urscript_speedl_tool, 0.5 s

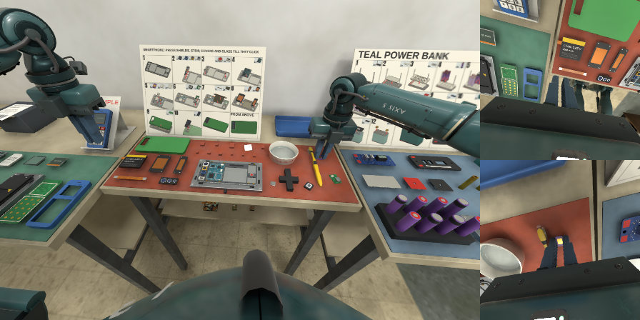R 255 372 426, 0 100 0, 100 0 -9, 12. L -353 254 354, 0 100 -1, 100 0 -8, 8. Base. Camera 386, 0 68 73, 100 0 0

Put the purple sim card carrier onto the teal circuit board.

speedl(in_tool([-0.027, -0.066, -0.096, 0.00, 0.00, 0.00]), a=5) # right
rq_move(231) # right
speedl(in_tool([0.000, 0.000, 0.000, 0.00, 0.00, 0.00]), a=5) # left
rq_move(234) # left
set_base([0.000, 0.000, 0.000])
